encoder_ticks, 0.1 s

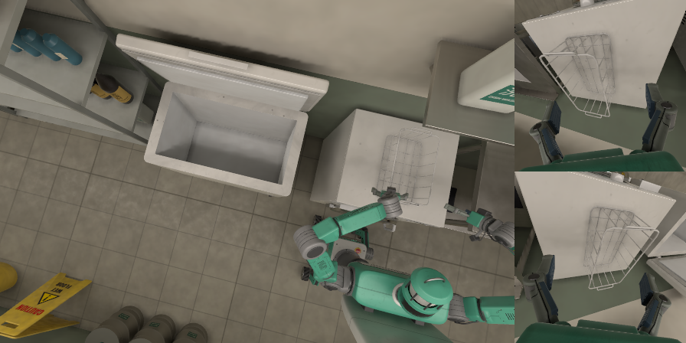R joints 154 39 54 110 132 58 -122, 462 -165 952, 34 35 -87, -2 93 37, 116. L joints 153 35 56 109 131 57 -116, 463 134 951, 36 -34 -87, -2 93 -38, 116. Torso joints 192. Base. Camera 295 690 2174, 10 4 -99, 24 -97 -2
3803,2495,2663,3297,3550,2711,657,116,3789,2449,2685,3290,3536,2692,729,116,192,0,0,2048

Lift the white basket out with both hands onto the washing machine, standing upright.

done
